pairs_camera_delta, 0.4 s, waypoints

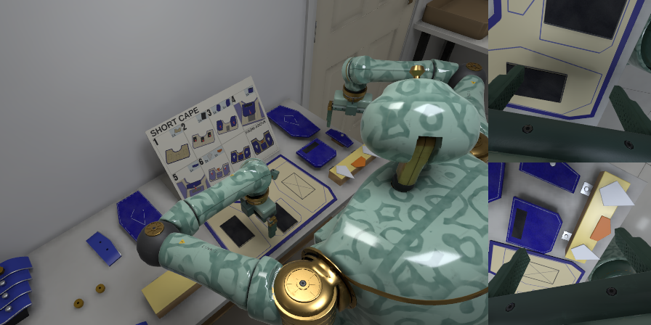R 343 -124 1131, 7 67 74, 96 16 -24, 110. L 43 173 1018, 8 67 74, 62 54 -56, 110. Base. Camera 1746, -8 -67 -74

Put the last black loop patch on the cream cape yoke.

R: position x=+0 y=+0 z=+0 rotation rx=+0.0 ry=+0.0 rz=+0.0 | L: position x=-131 y=+84 z=-62 rotation rx=-0.4 ry=-0.1 rz=+0.0 | base forward=+0 left=+0 turn_left=+0.0
